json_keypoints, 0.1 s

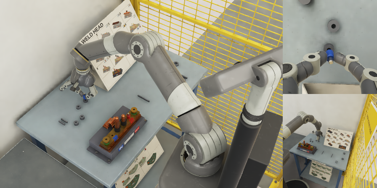R 716 -217 51, 8 0 -100, 100 -2 8, 9, tips 0 -16 175, 30 113 166, 0 16 177, -30 109 170. Camera -69 748 1446, 29 -59 -75, -89 -45 0
{"arm": {"points": [706.7, -217.1, 170.8, 701.4, -217.1, 50.0, 730.2, -217.8, 52.2], "thumb": [0.0, -16.4, 174.9], "index": [30.3, 112.8, 166.3], "middle": [0.0, 15.7, 177.1], "ring": [-30.3, 108.7, 169.8]}}

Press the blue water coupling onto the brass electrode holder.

{"arm": {"points": [703.8, -206.6, 200.7, 702.8, -206.5, 80.2, 722.7, -207.0, 81.7], "thumb": [0.0, 4.8, 165.1], "index": [30.3, 104.8, 171.3], "middle": [0.0, -17.3, 160.1], "ring": [-30.3, 108.9, 168.8]}}
